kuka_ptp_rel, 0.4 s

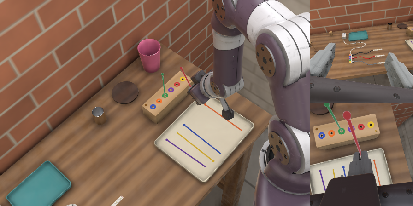R joints 69 33 54 97 -10 -40 -13, 221 -546 128, 30 -50 -81, -75 -65 12, 2. L joints 7 23 54 129 -53 -88 142, 335 44 300, 62 -73 -29, -78 -56 -27, 94. Torso joints 892. Camera 276 134 1098, 5 -55 -83, -100 3 -8

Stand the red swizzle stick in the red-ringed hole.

R: PTP_REL {A1 5.73, A2 8.24, A3 2.13, A4 -8.63, A5 -13.71, A6 -16.05, A7 5.99}
R: GRIP(0.4)
